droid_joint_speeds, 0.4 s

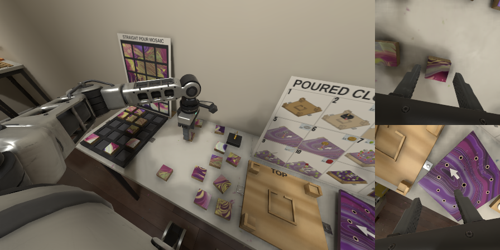R joints 78 87 -71 133 -85 96 3, 296 -324 131, 0 0 -100, 69 -72 0, 58. L joints 71 42 -76 99 76 -93 -32, 453 184 38, 0 0 -100, -100 -5 0, 58. Torso joints 376. Base. Head 25 44. Camera 114 35 433, 65 30 -69, 42 -91 0

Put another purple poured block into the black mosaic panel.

[0.00, 0.00, 0.00, 0.00, 0.00, 0.00, 0.00, 0.47, -0.08, -0.01, -0.03, -0.04, -0.07, 0.08, 0.00, 0.84, 0.000, 0.000, 0.000, 0.000, 0.00, 0.00]
